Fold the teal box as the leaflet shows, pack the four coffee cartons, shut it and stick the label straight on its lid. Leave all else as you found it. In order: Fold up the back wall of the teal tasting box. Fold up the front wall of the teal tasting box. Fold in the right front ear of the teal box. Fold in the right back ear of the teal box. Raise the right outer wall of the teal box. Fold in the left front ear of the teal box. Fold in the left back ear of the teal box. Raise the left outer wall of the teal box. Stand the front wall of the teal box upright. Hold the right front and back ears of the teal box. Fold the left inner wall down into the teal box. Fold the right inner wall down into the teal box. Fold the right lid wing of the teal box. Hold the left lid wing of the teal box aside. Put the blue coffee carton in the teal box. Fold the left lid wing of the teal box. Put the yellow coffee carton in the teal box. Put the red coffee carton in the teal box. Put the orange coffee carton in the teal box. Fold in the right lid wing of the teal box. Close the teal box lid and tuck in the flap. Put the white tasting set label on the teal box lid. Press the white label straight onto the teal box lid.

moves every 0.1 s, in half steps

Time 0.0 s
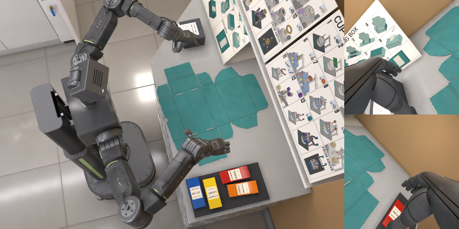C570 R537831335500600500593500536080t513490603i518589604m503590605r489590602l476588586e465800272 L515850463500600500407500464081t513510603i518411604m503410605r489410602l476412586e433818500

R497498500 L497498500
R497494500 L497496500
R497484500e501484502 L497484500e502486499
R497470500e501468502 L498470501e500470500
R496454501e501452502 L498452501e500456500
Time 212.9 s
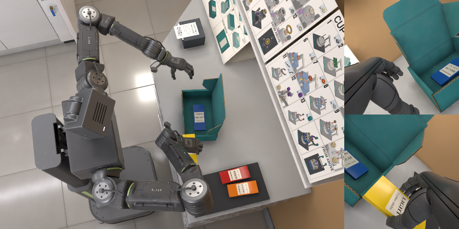C570 R514859348500600499600500508049t513508605i518570606m503570605r489570602l477567592e516778282 L508855426523593473403526505067t513500605i517421605m504421605r489421602l477421590e408804468

R497496627501506502500e474446659
R509498628502506499500e470468640
R515500626502506499500e476500618
R521504624e493546590
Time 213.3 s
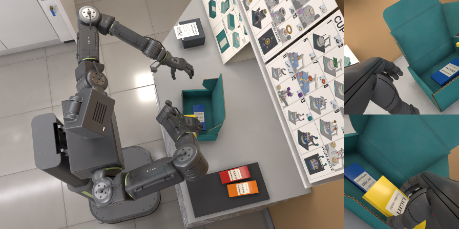C570 R516859370500600499600500504049t513508605i518570606m503570605r489570602l477567592e511772308 L508855427523593473403526505067t513500605i517421605m504421605r489421602l477421590e408804468

R533514618e509588566
R552530606e518618547
R557556580e516636535
R550582547e513640518
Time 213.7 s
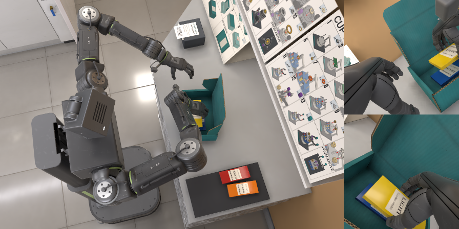C570 R524866389499600499600501504049t513508605i518570606m503570605r489570602l477567592e513789318 L508855426523593473403526505067t513500605i517421605m504421605r489421602l477421590e408804468

R532596519e506630505
R517590502e502610496
R506568495502502499500e498578494
R502538493
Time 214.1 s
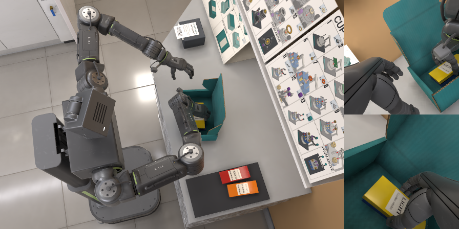C570 R527880390499600499600501503049t513508605i518570606m503570605r489570602l477567592e513808319 L508855426523593473403526505067t513500605i517421605m504421605r489421602l477421590e407804468

hold
hold
hold
hold
Rt501516498m500496500r500497500
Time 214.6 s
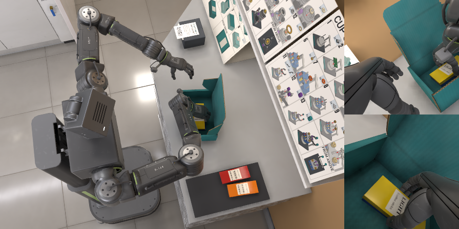C570 R527881390500600500600500503049t513508605i518570606m503570605r489570602l477567592e513810318 L508855426523593473403526505067t513500605i517421605m504421605r489421602l477421590e407804468

hold
R498500497
hold
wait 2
Rt500511499i500494499m500497499r500498500
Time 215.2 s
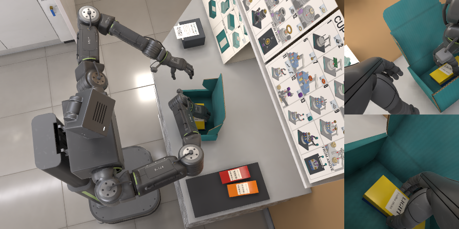C570 R527881390500600500600500503049t514509605i518570606m503570605r489570602l477567592e513810318 L508855426523593473404526505067t513500605i517421605m504421605r489421602l477421590e407804468

Rt500504500i500498500m500499500r500499500
Rt500499500i500501500m500501500r500501500l500501500
Rt500499500i500501500m500502500r500502500l500502500
Rt500499500i500502500m500502500r500502500l500503500
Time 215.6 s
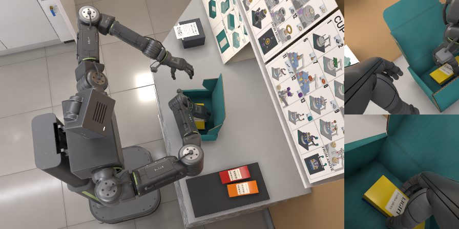C570 R527881390500600500600500503052t514506605i518571606m503571605r489571602l477568592e513810318 L508855426523593473404526505067t513500605i517421605m504421605r489421602l477421590e407804468

Rt500498500i500502500m500503500r500503500l500503500
Rt500494500i500505500m500505500r500506500l500506500
Rt499495500l500507499
Rt499497500
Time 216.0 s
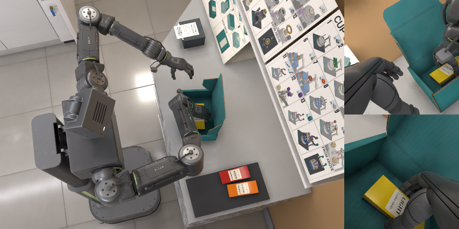C570 R527881390500600500600500503060t514503605i518575606m503575605r489575602l477574592e513810318 L508855426523593473404526505067t513500605i517421605m504421605r489421602l477421590e407804468

Rl500503499
hold
hold
R499492496
